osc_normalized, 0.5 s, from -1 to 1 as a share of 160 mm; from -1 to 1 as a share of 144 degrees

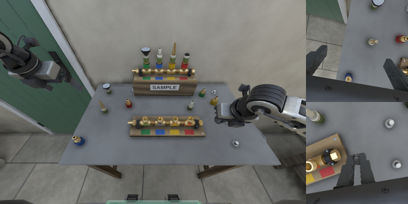R 357 -284 103, 31 -5 -95, -16 -99 0, 12. L 426 340 223, 34 0 -94, -1 -100 0, 110. Base. Head 0 49. Camera 118 0 495, 66 0 -75, 0 -100 0

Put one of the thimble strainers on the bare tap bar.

[-0.022, 0.586, 0.117, 0.000, -0.001, 0.038, 0.81, 0.000, 0.000, 0.000, 0.000, 0.000, 0.000, -1.00, 0.000, 0.000, 0.000, 0.000, 0.000]
